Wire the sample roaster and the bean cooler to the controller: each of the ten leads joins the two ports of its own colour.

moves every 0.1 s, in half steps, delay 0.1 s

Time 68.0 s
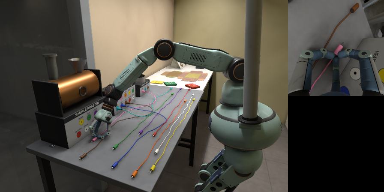C520 R437635458465581452406471518008t500487632i512506633m492504633e525528486

R502480504
R508456510503506499500t500503499i496498498
R518436521507518497500t500504498i497498498m505497496
R529430533509528494500t500502499i499499500m503497498
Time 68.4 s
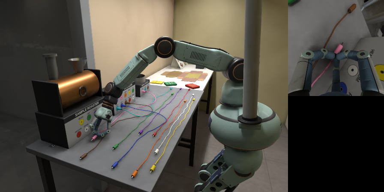C520 R438629460464582455407471521003t500488631i508505630m494505632e528518487

R537436543508532491500t500502499m504497497
R541446550506534490500t500503498i498499499m505496496
R545456555506534490500t500504498i497498498
R548462559507534493500t500505498i496498498m507495495
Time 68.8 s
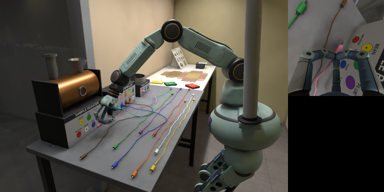C520 R446616470460586468413474542002t500489631i507504630m494505632e537501488

R546468561506534494500t500505497i495498497m507494494
R548472562505536496500t500506496i494497496m509493493
R549476565504538498500
R549482565504536498500
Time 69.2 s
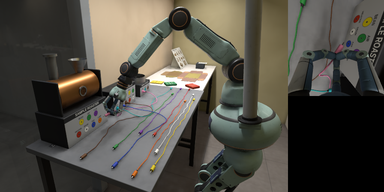C520 R456609483456588483426475562001t500490632i507503630m494505632e546490490

R548484566503536499500
R548488566502536501500
R548490569501536503500t500505497i495498497m508494494
R546492570501536503500t500506497m508493493
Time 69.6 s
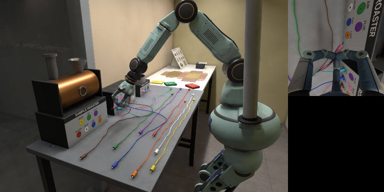C520 R466606498452588496446474580001t500490632i507503630m494505633e554483493

R543496570502536504500t500504498i496499498m506495495
R541500569502536504500
R539504573502538504500m507494495
R535510575503536507500
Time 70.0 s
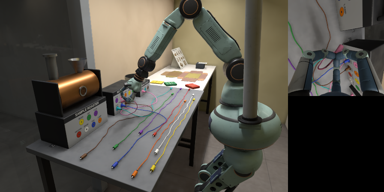C520 R474604514450586510470472591001t500490632i507503630m494505633e558480497

R530514576503536507500
R520522577502534508500t500505497
R503532576502534511500
R488536563502530511500m507494494
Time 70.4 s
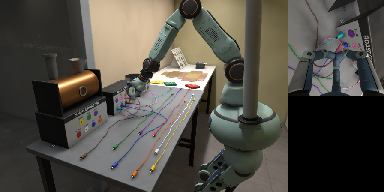C520 R479607531450583524496470595001t500490632i507503631m494505633e556483502

R476530544502522511500t500506496i494498496m508494493
R475522524502514508500t500505497i495498497m507494494
R482510512501508506500
R492502505
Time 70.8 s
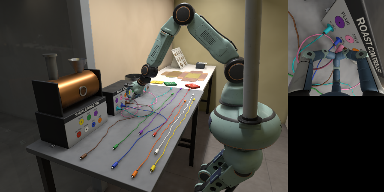C520 R475613539448579532512470594001t500490632i507503631m494505633e551489504

hold
R498500499
R498500499
hold
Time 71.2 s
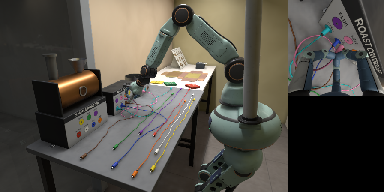C520 R474613540448579533513469594001t500490632i507503631m494505633e551489504

hold
R492498505502506504500
R483496508503510507500
R483498508502508504500
R486500507
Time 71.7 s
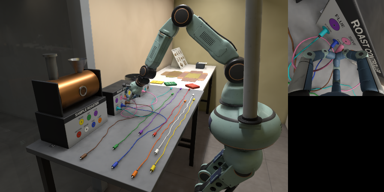C520 R472613541447577536517469593001t500490632i507503631m494505633e550490504

R484498506
R480498509
R476500511t500506497m508494494
R475500513t500506496i494498496m509493493
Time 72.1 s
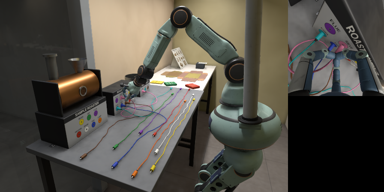C520 R469612542448577537519468593001t500490632i506502630m493505633e548492504

R476500511t500507496i494498496m511493492
hold
R490500505t500507496
R498500499
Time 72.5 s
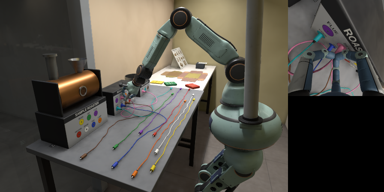C520 R468613543448577536518468593001t500489632i505502630m492505633e548493504

R504500498
R504500498
R504500498t500507495
Rt500505497i496499498m509494494
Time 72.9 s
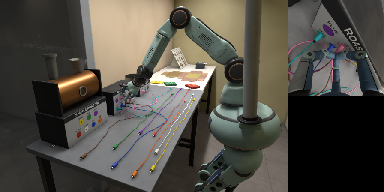C520 R468612543448577537519468593001t500490633i506502630m493505634e548492504

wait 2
Rt500506496
hold
Rt500502497i499500498m504496495
Rt500496499i505504500m496500497
Rt500492500i509506502m491503499
Rt500492501i508506502m490504500
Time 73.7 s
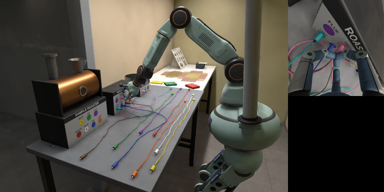C520 R469613542448577537519468593004t500488632i509504631m492505632e548492504

hold
Rm497502500
hold
hold
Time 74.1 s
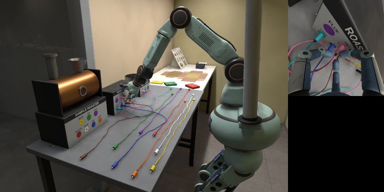C520 R469612542448577537519468593020t500482633i515509633m484509633e548492504

hold
R503496499
R513484491
R522468481500498500500
R530450465500490496500
R538440448501482491500
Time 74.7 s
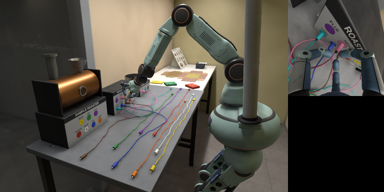C520 R472608539447577536517468593020t500482633i515509633m484509633e554485501

R534448429502474489500
R526462412500468488500
R516478405499466490500
R509490401498466492500
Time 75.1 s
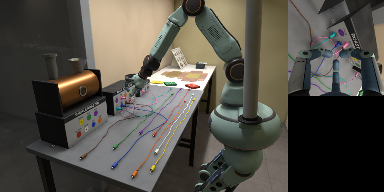C520 R478597523447581526496466594020t500482633i515509633m484509633e563476494

R506498399497464491500
R502504404497464491500
R500508405497464491500
R498510404498462492500
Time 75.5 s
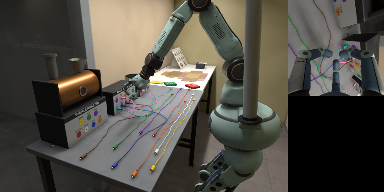C520 R480598501447584511469469590020t500482633i515509633m484509633e565474489

R498512404497464493500
R497514405497464493500
R496514407497464493500
R493516407496464495500
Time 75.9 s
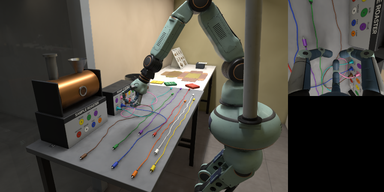C520 R480601480451587496445472578020t500482633i515509633m484509633e562476484

R492518405496462495500
R492518405497462498500
R492520405497462498500
R490520405496464500500
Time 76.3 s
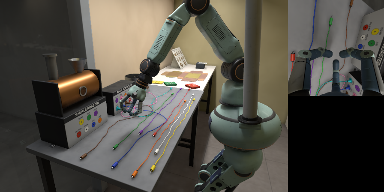C520 R479605459457588482424475560020t500482633i515509633m484509633e556480478

R491524404494464501500
R490526401494464501500
R490528405493464503500
R488532404491464506500
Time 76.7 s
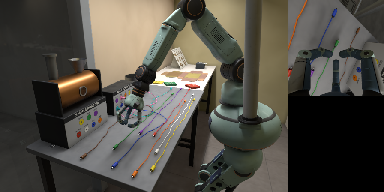C520 R477611437463588469411477539020t500482633i515509633m484509633e549486471

R488534407490468508500
R487538413489470510500
R487536435491476511500
R491530459493486507500
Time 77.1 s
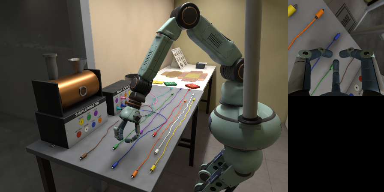C520 R476619418468583455405473518020t500482633i515509633m484509633e542496464

R495520478495492504500
R497510491498496503500
hold
hold
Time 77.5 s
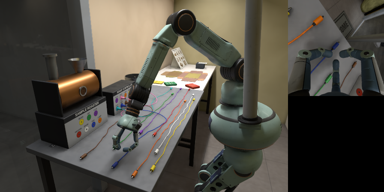C520 R474623413468581451405471514020t500482633i515509633m484509633e540499463

hold
R481522478500502500500t500497500i503501500m498501500
R464546456500504500500
R463556455500504500500m498501500
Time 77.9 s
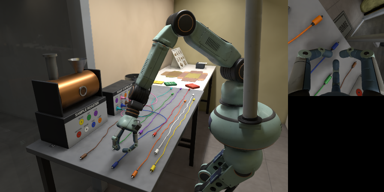C520 R472626410467581451406471515023t500480633i517510633m483510633e537505460

R473548468
R486534484
R496522495
R506510509
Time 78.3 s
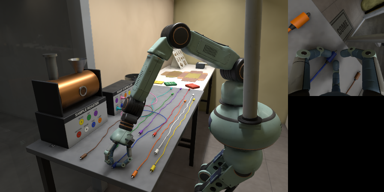C520 R467635404467581452406471516026t500479633i518510633m482510633e534512456

R515506521t500501500i499500500
R518506531t500503499i496498498m503497498
R522506533t500505498i493496496m506495496
R519504529t500506497i491495494m508494495
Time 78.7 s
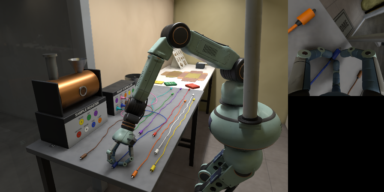C520 R470635408467581452406471516022t500482631i517510632m484510632e534511458

R514502523i493496496
R505500510t500502500m504498499
R498498499t500494504i506503505m494504505
R493496488t500494504
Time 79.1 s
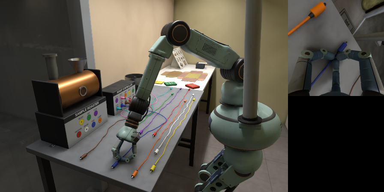C520 R473636413467581452406471516005t500488629i509505627m491505627e535509461

R489496484
R490500486
hold
hold
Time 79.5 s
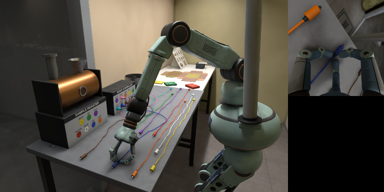C520 R471635410467581452406471516019t500482633i515508632m485509632e534510459

R499502497t500506500i496498500m504497500
R498500496
R498492496t500505500i496498500
R499482497t500504500i496498500m504497500
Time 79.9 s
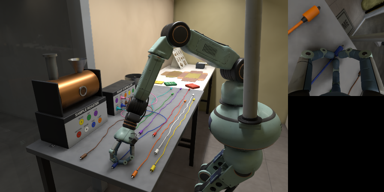C520 R471635409467581452406471516010t500488633i512507632m488507632e535510459

R500472500t500504500i496498500m504498500
R500468500t500505500i496498500m504498500
R500470500t500505500i496498500m504498500
R500476500t500504500i496498500m504498500
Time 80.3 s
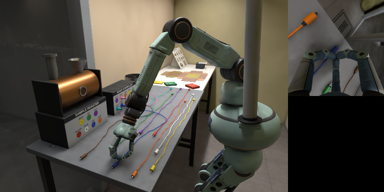C520 R471628409466581452406470516001t500493633i508505633m492505633e537505460

R500484500t500501499i499499499m501499499
Rt500503498i496497497m504497497
hold
Rt500504498
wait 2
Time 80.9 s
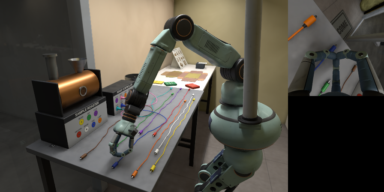C520 R471626409467581452406471516000t500493633i507504633m493504633e538504460

R509488513t500502498i497498498m502498498
R519480526t500497499i502501499m498501499
R524482532500498500500t500491499i507504499m493504499
R523490531t500489500i508505500m492505500
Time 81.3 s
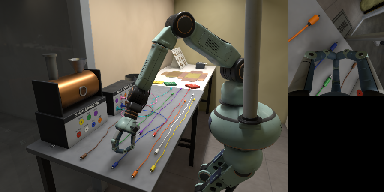C520 R473624413466581452406470516002t500492633i508505633m492505632e539501462

R515496521t500492500
R507498512
hold
R502500501i501500500
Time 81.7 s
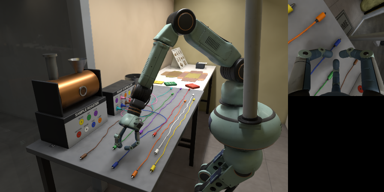C520 R476623417467581451406471515020t500482632i515509633m485509633e541498465

hold
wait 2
R487524480
R476546463
R478554464
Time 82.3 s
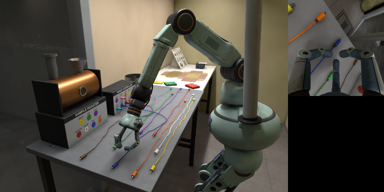C520 R475626414467581451406471515020t500482632i516509633m485509633e538503462

R484546478500502500500
R490532489
R496522495t500505500i495497500m504497500
R498514499
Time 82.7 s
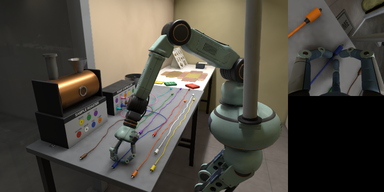C520 R471635410467581452406471516020t500482632i516509633m485509633e534510459

R500508500t500505500i495497500m504497500
R500508500t500504500i499500499m504497500
Rt500504500m504497500
Rt500502500m504497500
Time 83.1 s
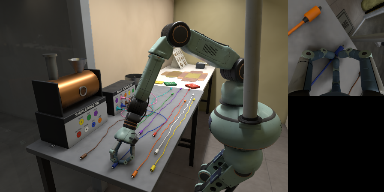C520 R471635410467581451406471516010t500488632i513508633m490506633e534510459

Rt500499500i499499500m500499500
Rt500502499i495497498m504497497
Rt500503498i495496497m504497496
hold
R500502500i495497498
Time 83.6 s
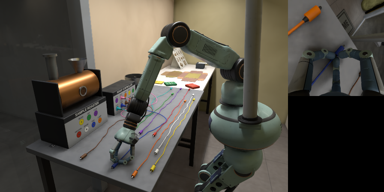C520 R471636410467581451406471516007t500489632i513508632m493505633e534510459

R500496500
R500488500
R500480500t500503498m504496496
R502472501t500504498i498499500m505496496
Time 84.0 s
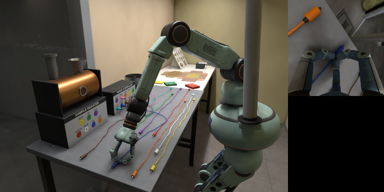C520 R471635410467581452406471516003t500490632i509505629m493506632e535509459

R502466501t500505497i498499499m506495495
R500468500i498499499
R500476500
R500486500
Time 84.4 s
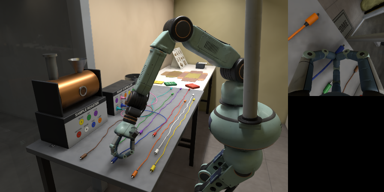C520 R471628410467581452406471516002t500490632i507504629m493506632e538504460

R500494500
hold
hold
hold
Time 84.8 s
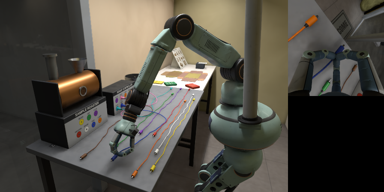C520 R471626410467581452406471516002t500490632i507504629m493506632e538503460

R500480500499500502500
R498456503500502504500
R492434509500514504500
R485426519501528503500
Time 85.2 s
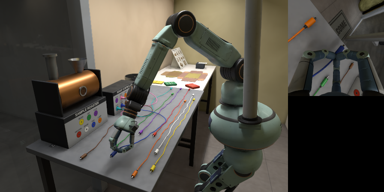C520 R470618411463580453407469520002t500490632i507504629m493506632e542497462

R480434535503536499500
R477450547501538498500
R478468557501538498500
R479482562502538497500
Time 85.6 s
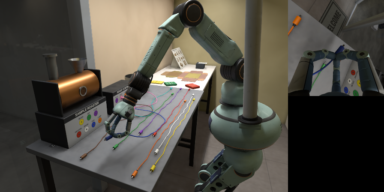C520 R465606420452580465416469544002t500490632i507504629m493506632e548489464

R482494565503538495500
R485502564502536494500
R488510563502536494500
R488514566503538495500
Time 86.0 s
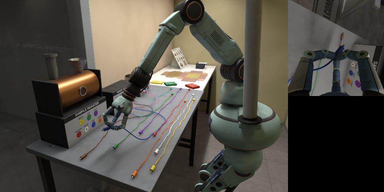C520 R462606433448582478428471563002t500490632i507504629m493506632e549488467

R487518565502538497500
R485520564502538497500
R484524561501538498500
R483526560503538499500
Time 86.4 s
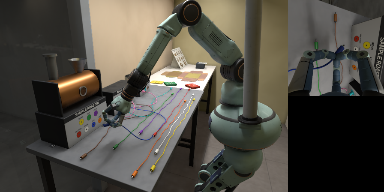C520 R459611449446584496451472582002t500490632i507504629m493506632e546491469

R481530559503538499500
R478532557502538501500
R473536554502538504500
R468538550503538507500
